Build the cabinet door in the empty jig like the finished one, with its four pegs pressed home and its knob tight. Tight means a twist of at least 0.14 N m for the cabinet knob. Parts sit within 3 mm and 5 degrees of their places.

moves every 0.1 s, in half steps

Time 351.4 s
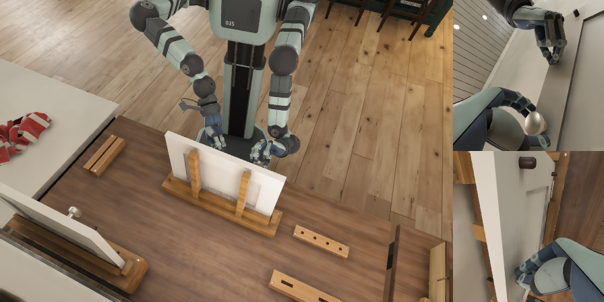C555 R506683377536502407500600502000t511534604i519538604m505541605r491535551e445628466 L535684367459500409541590482038t513486604i520436605m505435606r492467554e554643437

L498498504537500580500
L498500502535500581500r500500501
L500500502535500583500
L500498502535500583500
L498498502537500580500
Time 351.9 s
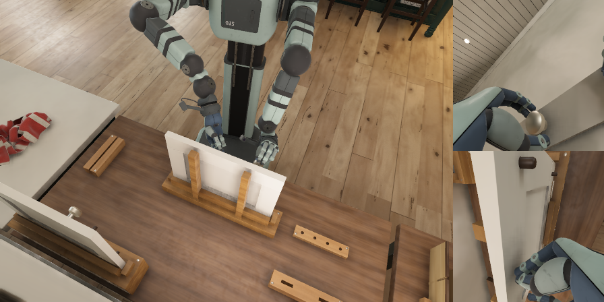C555 R506683377536502407500600502000t511534604i519538604m505541605r491535551e445628466 L534684367459500409474596512037t513485604i520436605m506436606r492466555e563640435

L498498504535502581500
L498498504535500579500
L500498502535500577500
L500498502533500575500
L500498502530500569500
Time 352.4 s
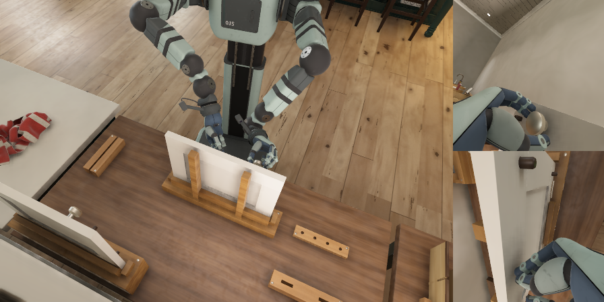C555 R506683377536502407500600502000t511534604i520538604m505541605r491535551e445628466 L534683367459500409416539538037t513485604i520436605m506436606r492466556e578638433

L500498502527502563500
L498498502521502548500
L498498502514500533500
L498498502508500515500
hold
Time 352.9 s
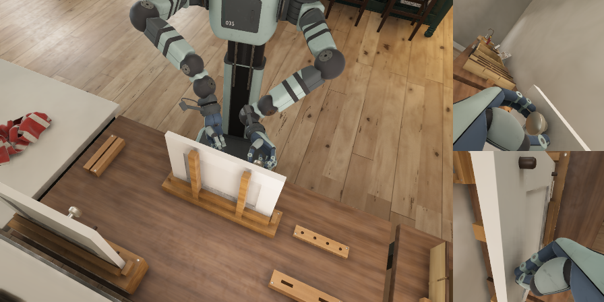C555 R506683377536502407500600502000t511534604i520538604m505541605r491535551e445628466 L534683367458500409409497542037t513485604i520436605m506436606r492466556e589643434

L500500502500500500500
hold
Lt500499500i500502500m500503500
L498498502t500495500i500505500m500506500
Li500505500
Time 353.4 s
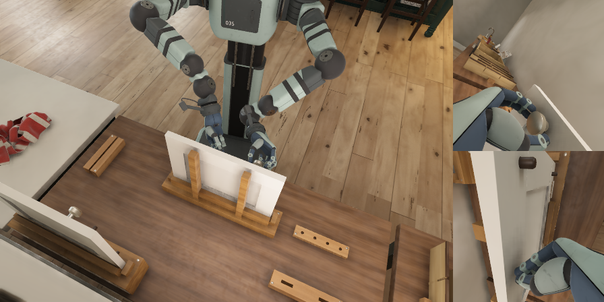C555 R506683377536502407500600502000t511534604i520538604m505541605r491535551e445628466 L534683367458500409409496542033t513484604i520438605m506438606r492466556e589643434

Li500505500m500506500
Rt500503499 Lt500496500i500505500m500506500
Lt499500500i500501500m500502499
Ri501503501 L498498502500500498500t500492499i499504499m499504498r500500499
L498498502498500496500t501484496i499507498m499507497r500500497
L498498502497500494500t502480494i498509497m499509496
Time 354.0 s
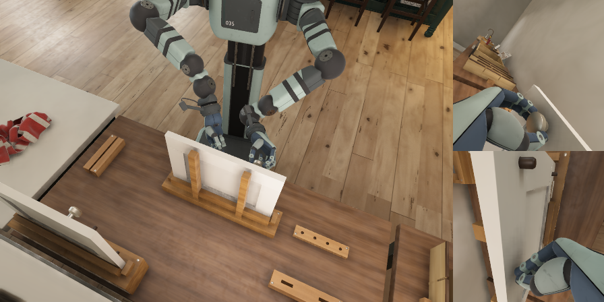C555 R506683377536502407500600502000t511534604i519538604m505541605r491535551e445628466 L534683367458500409409497542026t513481605i520442605m505442605r492466555e588642434

L498498502497500492500m500509496
L498498502494500487500t502481494i499511497m500511496r500500498
L500500502487500475500r500500498
L500500502482500462500r500500498
L498498502478500450500r500500498
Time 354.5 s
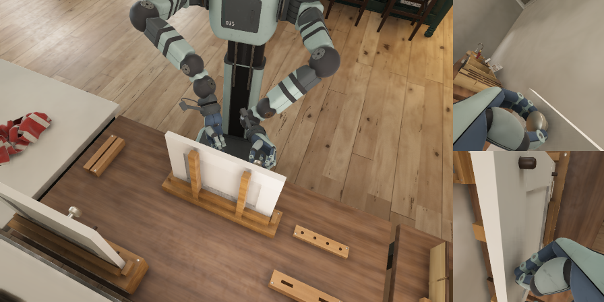C555 R506682377536502407500600502000t511534604i519538604m505541605r491535551e445628466 L534683367458500409411519541024t514479604i521442605m505443605r492466551e583640433

L498498502475500442500
L498498502473500437500t500481494r500500498
L498500502470500431500
L498500502468500429500
L498500502468500427500r500499499
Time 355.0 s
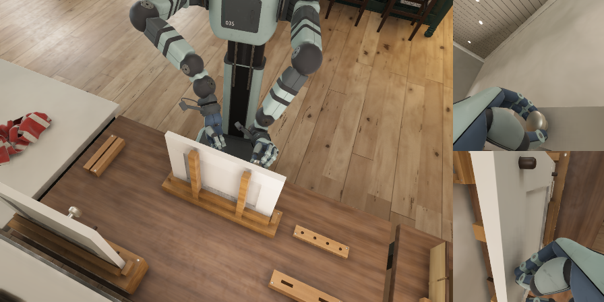C555 R506682378536502407500600502000t511534604i519538604m505541605r491535551e445628466 L534684367458500409439574528024t514479604i521442605m505443605r492466549e568638434

L498500502468500427500
L498500502468500427500
L498500502468500427500e469520510
L498500502467498425500i498511497r499499499
L498500502467498425500
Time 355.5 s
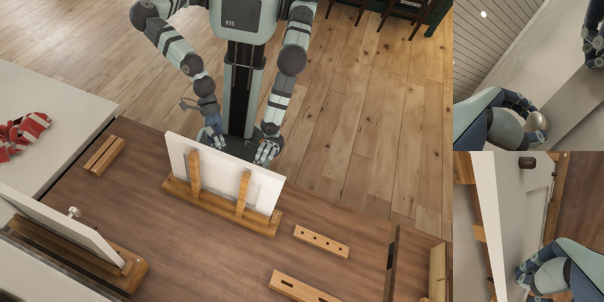C555 R506682378536502407500600502000t511534604i520539604m505541605r491535551e445628466 L534684367458500409501600500024t513479604i521442605m505443605r492465548e559641436

L500500502468500427500
L500500502468500427500
L500500502468500427500
L500500502468500427500
L500502502470500429500
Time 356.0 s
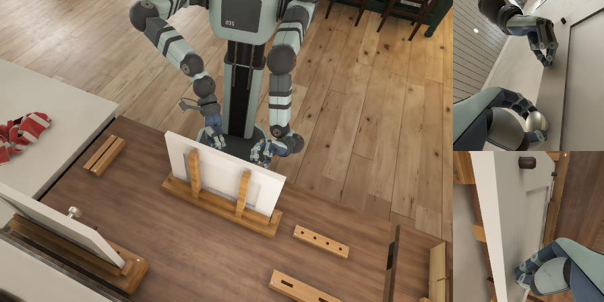C555 R506682378536502407500600502000t511534604i520539604m505541605r491535551e445628466 L535683367458500409562573472024t513479604i520442605m505443605r491464547e551643438

L500502502470498429500
L500500502468498431500
L500500502470500433500
L500500502473500437500
L500500502478500450500
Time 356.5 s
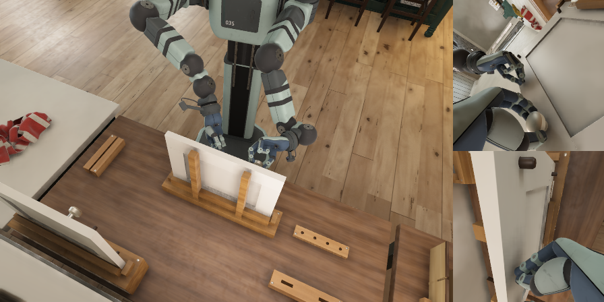C555 R506682378536502407500600502000t511534604i520539604m505541605r491535551e445628466 L535683367459501409590512459024t513479604i520443605m505443605r491464547e542645442

L500500502484500466500
L500500502492498483500
hold
L500500502500500500500
hold
Lt501485496i499508498m500507497r500499500
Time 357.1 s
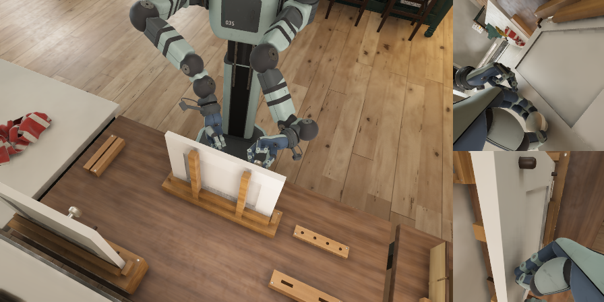C555 R506682378536502407500600502000t511534604i520539604m505541605r491535551e445628466 L535683367459500409591494459024t513479604i520443605m505443605r491464547e540647444

L500500502500500502500t500495499i500503499m500503499r500499500
L500500502502500504500t500501500i500499500m500499500r500501500
L500500502503500506500r500501500
Rt501503499 L500500502506500513500i500499500m500499500
L500500502513500529500t501500500i500499500m500499500
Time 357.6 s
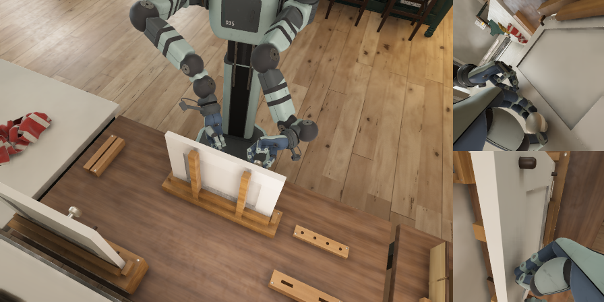C555 R506682378536502407500600502000t511534604i520539604m505541605r491535551e445628466 L535683367459500409591499459027t512481604i520441605m505442605r491465547e540646444

L500500502519500544500t501502500i500497500m500497500e530496483
L500498502527500559500t501505500i500495500m500494500r500501502
L500498502530500569500r500501504
L500498502532500573500t500502500r501501506
L500500504535500577500
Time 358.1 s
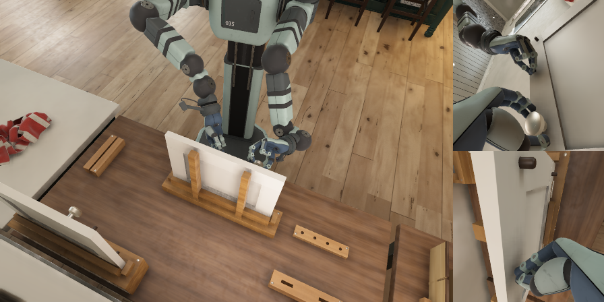C555 R506682377536502407500600502000t511534604i520539604m505541605r491535551e445628466 L535684367459500409575557466037t513486604i521436605m505435605r491466551e549644439

L498498504535500579500i499500500m501500500r500500504
L498498502535500579500
L498498502535500579500m500501500r500500502
L500500502535500581500
L500500502535500581500
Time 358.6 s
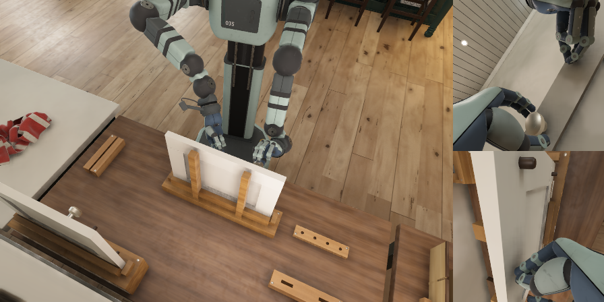C555 R506682378536502407500600502000t511534604i520539604m505541605r491535551e445628466 L534684367459500409514599494037t513485604i520436605m505436605r492466555e557642436

L500498502537500580500
L498498502537500578500
L498498502535500579500
L498500504535500579500
L500498502535500579500
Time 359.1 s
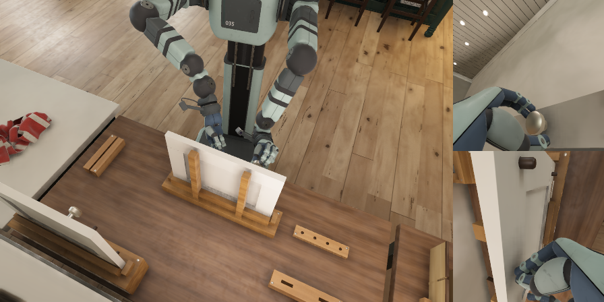C555 R506682378536502407500600502000t511534604i520539604m505541605r491535551e445628466 L534684367459501409444579526037t513485604i520436605m505436605r492466555e567639434

L500498502533500577500
L498498502533500575500
L498498502532502569500
L500498502527502563500
L500500502521500548500
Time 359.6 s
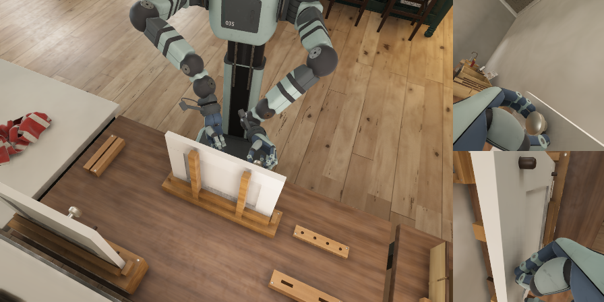C555 R506682378536502407500600502000t511534604i520539604m505541605r491535551e445628466 L534683367458500409412523541037t513485604i520436605m505436605r492466555e583640434

L500498502514500533500
L498498502506500515500
hold
L498500502500500500500
hold
hold
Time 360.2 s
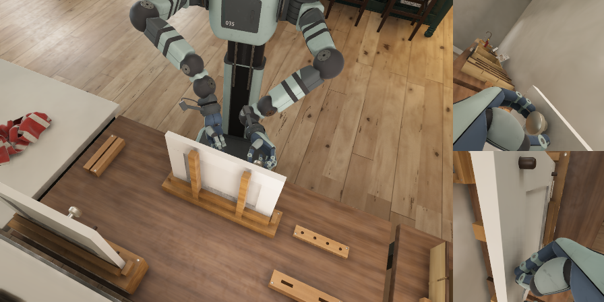C555 R506682378536502407500600502000t511534604i520539604m505541605r491535551e445628466 L534683367458500409409500542037t513485604i520436605m505436605r492466555e588642434

Lt500498500i500502500m500503500
Lt500495500i500504500m500505500
Li500504500m500505500
Lt500496500i500504500m500505500
L500500502500500498500t500496500i500504500m500506500
Li500499500m500500499
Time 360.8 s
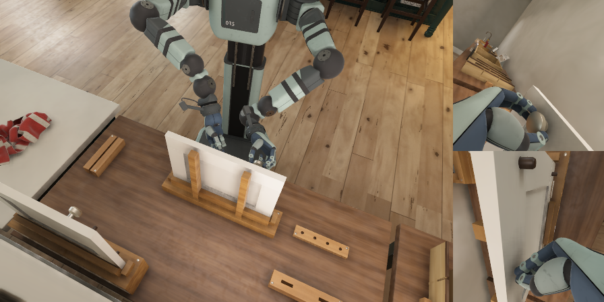C555 R506682378536502407500600502000t511534604i520539604m505541605r491535551e445628466 L534683367458500409409501542027t513481604i520441605m505442606r492466555e588642434

L498498502500500498500t500494499i500502500m500503499
L498498502498500496500t501487497i499506499m500507497r500500498
L498498500495500492500t501481494i499510497m500511496
L498498500494500487500r500500497
L498498502489500475500t501481494i499510497m500511496
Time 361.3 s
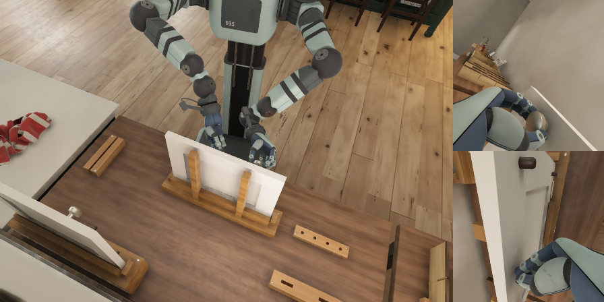C555 R506682377536502407500600502000t511534604i520539604m505541605r491535551e445628466 L534683367458500409409507541024t513479604i520442605m505443605r492466553e586641434

L498498502484500462500i499510498r500500498
L498500502476500446500r500500498
L498498502473500437500r500500498
L498498502470500429500
L498498502467500425500r500500498
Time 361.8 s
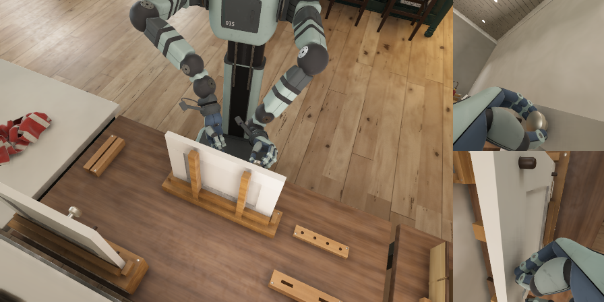C555 R506682378536502407500600502000t511534604i520539604m505541605r491535551e445628466 L534684367458501409426558534024t514479604i520442605m505443605r492466550e573638433

L498498502465500423500
L498500502465500421500
L498500502465500421500r500499498
L498500502465500421500e465524508
L498500502465500421500
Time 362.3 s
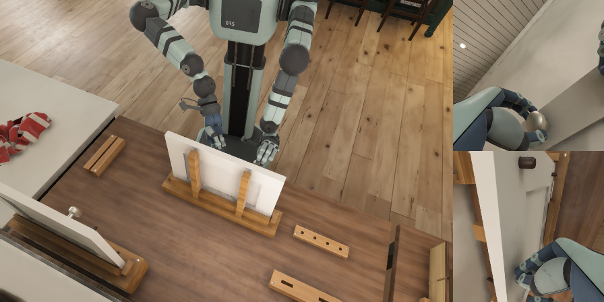C555 R506682378536502407500600502000t511534604i520539604m505541605r491535551e445628466 L534684367458501409479597510024t514479604i520442605m505443605r492465548e560641435

Ri500502500 L500500502465500421500
L498500502465498421500r500499499
L498500502465498421500
L500500502467500421500
L500502502467500423500
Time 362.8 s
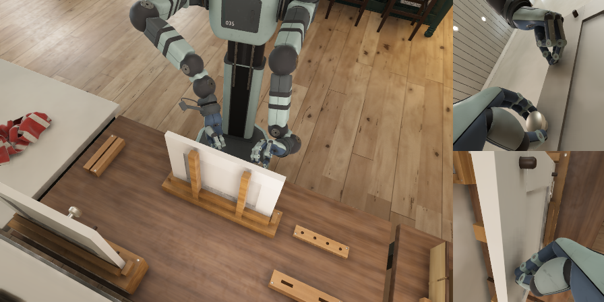C555 R506682377535502407500600502000t511533604i519538604m505541605r491535551e445628466 L535683367458501409554580476024t513479604i520442605m505443605r492464546e552643438

L500502502465500423500
L500502502466500425500
L500502502468498427500
Ri501503501 L500502502470498433500
L500500502476500446500
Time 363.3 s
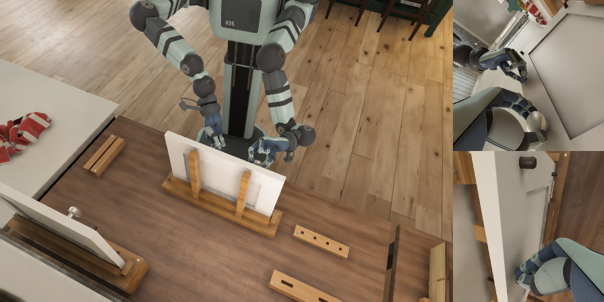C555 R506682377536502407500600502000t511534604i519539604m505541605r491535551e445628466 L535683367459500409589519459024t513479604i520442605m505443605r492464546e543645442

Rt500503499 L500500502484500462500
L500502502492498481500
L500502502497498494500
hold
hold
Lt500490498i499505499m500505499
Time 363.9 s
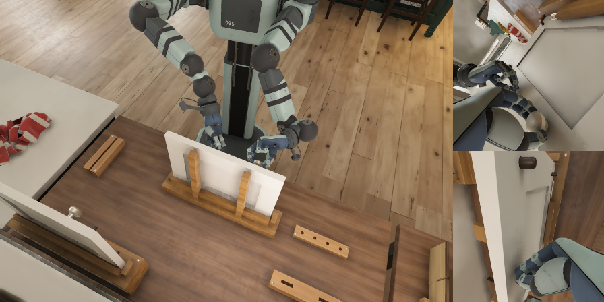C555 R506682378536501407500600502000t511534604i519539604m505541605r491535551e445628466 L534683367459500409591499459024t513479604i520442605m505443605r492464546e540646444

L502502502502500504500t500499500i500500501m500501500
L502502502505500508500t500501500i500499500m500499500
L500500500508500513500
L500500500513500529500t500500499i500499499m500499499
L502500502519500546500t501501500i500498500
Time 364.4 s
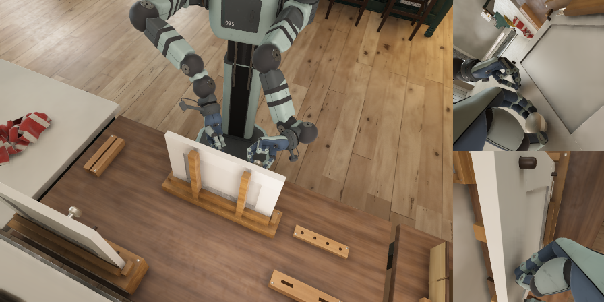C555 R506682377536501407500600502000t511534604i519539604m505541605r491535551e445628466 L534684367459501409591512459028t513482604i520441605m505441605r492464546e542646443

L502500502527498561500t501504500i500495500m500495500
L500500502532498569500t500505500m500494500r500501504
L500498502532500573500t500503500m500495500
L500498504533500577500m500498500r500501504
L500498504535500579500m500501500r500501505
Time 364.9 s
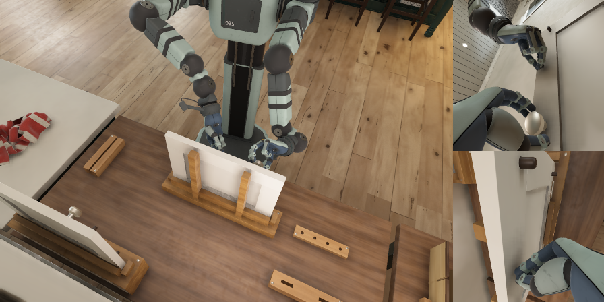C555 R506682377536502407500600502000t511534604i519539604m505541605r491535551e445628466 L535684367459501409563573472038t513486604i520436605m505435605r492465550e551643438

L498498502535500579500m500501500
L498498502535500579500r500501504
Ri501502500 L500500502535500579500r500500502
L500500502535500579500
L498498504535500579500
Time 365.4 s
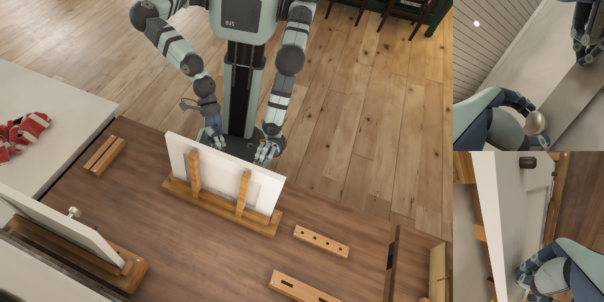C555 R506682377536502407500600502000t511534604i519538604m505541605r491535551e445628466 L534684367459501409496600503037t513486604i520436605m505436605r492466555e559641436

L498496504535500579500
L498498502535500577500
L500500502533500577500t499500500
L500498502533500577500
L500498502533500575500
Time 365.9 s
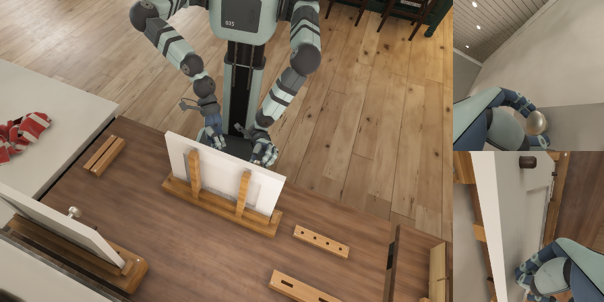C555 R506683377536502407500600502000t511533604i519538604m505541605r491535551e445628466 L534684367459500409432567531037t513486604i520436605m505436605r492466555e570638434

L498498502532500571500
L498500504530502567500
L500498504527502561500
L500498502521500548500
L500498500514500533500
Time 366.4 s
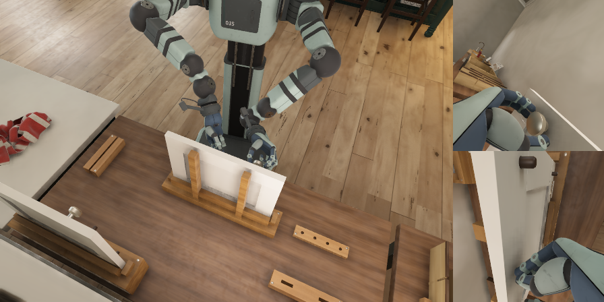C555 R506682377536502407500600502000t511534604i519538604m505541605r491535551e445628466 L534683367458500409409509541037t512486604i520436605m505436605r492466555e585641434

L498500502506500517500
L498498502
hold
hold
Ri501503501 Lt500499500i500501500m500501500
Lt500496500i500505500m500505500
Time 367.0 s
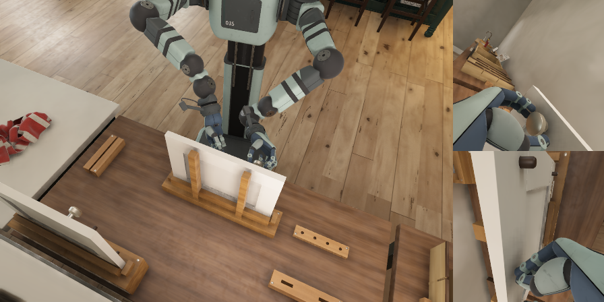C555 R506682377536502407500600502000t511534604i519538604m505541605r491535551e445628466 L534683367458500409409500542036t512485604i520437605m505436605r492466555e587642434

hold
L498500502500500498500t500496500i500505500m500505500
Lt500497500i500505500m500505500
Lt500497500i499500500m500505500
L498498502500500498500t500501500i500501500m500501500
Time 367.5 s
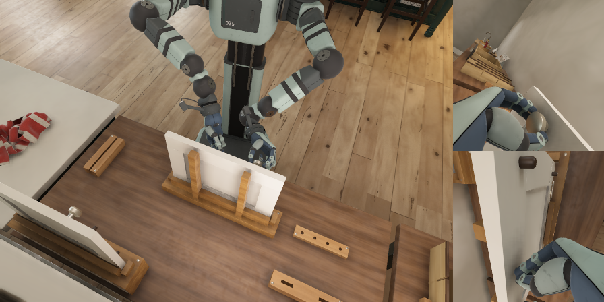C555 R506682377536502407500600502000t511534604i519539604m505541605r491535551e445628466 L534683367459500409409501541027t512481604i520441605m505442606r492466555e587642434

L498498502499500494500t501493499i499504499m500503499r500500499
L498498502497500490500t501486497i499508498m500506497r500500497
L498498502492500487500
L498498502487502475500t501487497i499508498m500507498
L498498502484500462500r500500498
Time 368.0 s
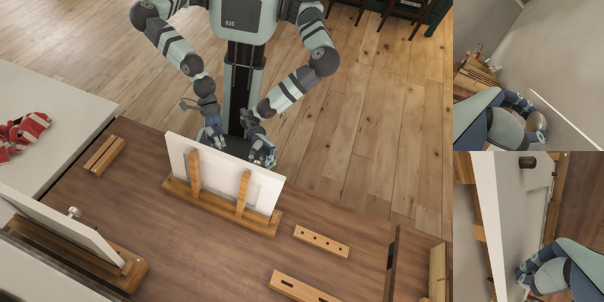C555 R506682377536502407500600502000t511534604i519538604m505541605r491535551e445628466 L534683367458500409411518541025t513480604i520442605m505443605r492466552e584640434

L498500502478500448500r500500498
L498500502473500439500t500487497r500500498
L498500502468500431500t500485496i499509498m500507497r500500498
L498498502467500425500t500483496i499510498m500508497r500500498
L498498502467500423500t500482494i499511497m500509496r500500498
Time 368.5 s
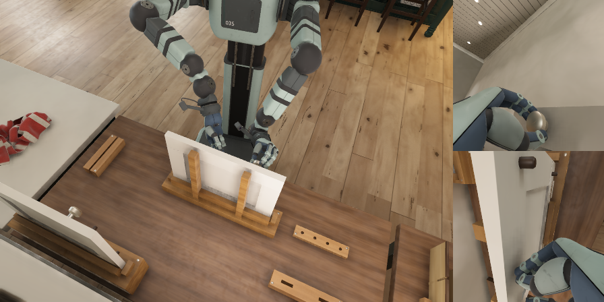C555 R506682377536502407500600502000t511534604i519539604m505541605r491535551e445628466 L534684367458501409440575528024t513479604i520442605m505443605r492466549e569638434

L498500502465500421500t500482495r500499498
Rt501503499 L500500502465500421500
L500500502465500421500
Ri501502500 L498500502465498421500
L498500504465498421500m499509497r500499499
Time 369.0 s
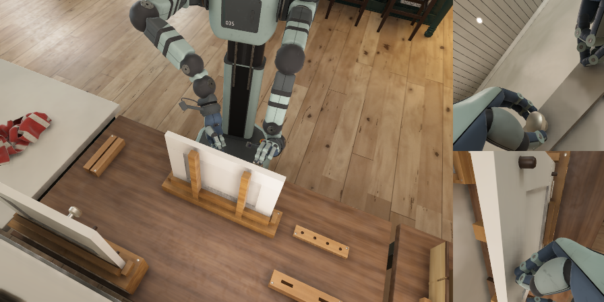C555 R506682378536502407500600502000t511534604i519539604m505541605r491535551e445628466 L534684367459501409507600497024t512479604i520443605m506443605r492465548e558641436

L500500502465500421500
L500500502465500421500
L500500502465500421500
L500500502467500423500
L500500502467500423500
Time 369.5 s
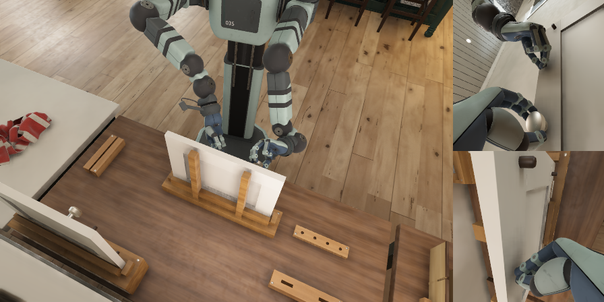C555 R506683377536502407500600502000t511534604i519538604m505541605r491535551e445628466 L534683367458501409570565469024t512479604i520442605m505443605r492464547e549643439

L500500502466498425500
L500500502466498427500
L500500502470500431500
L500500502476500446500
L500500502484500462500
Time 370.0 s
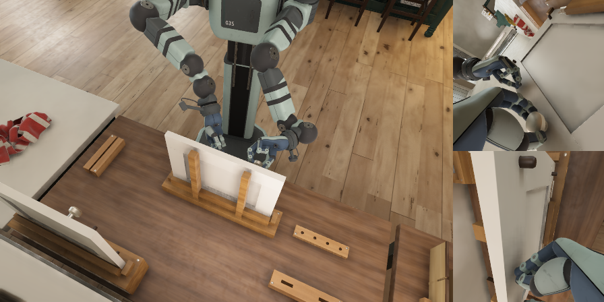C555 R506682377536502407500600502000t511534604i519538604m505541605r491535551e445628466 L534683367459500409591505459024t512479604i520443605m505443605r492464547e540646444

L500500502492500481500
Ri501503501 L500500502497500494500
hold
Rt500503499
Lt501486496i499508498m500507498
Lt500495499i500503499m500502499
L502500502502500502500t500501500i500499500m500499500
L502500502503500508500
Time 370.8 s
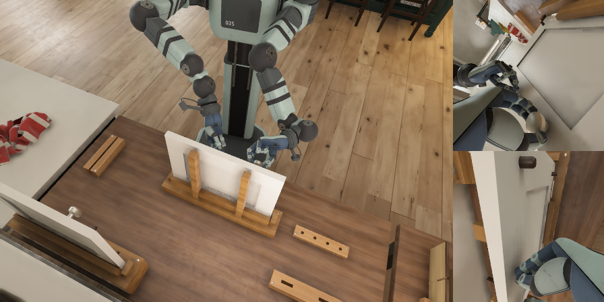C555 R506682378536502407500600502000t511534604i519539604m505541605r491535551e445628466 L535683367459501409591499459026t512480604i520442605m505442605r492464547e539647445

L500500502506500513500t500501500i500499500
L500500502513500529500i500499500m500499500
L500500502519500544500t501503500i500497500m500497500
L500498502525500558500t501505500i500496500m500495500r500501502
L500498502529500565500t501504500i500496500r500502505
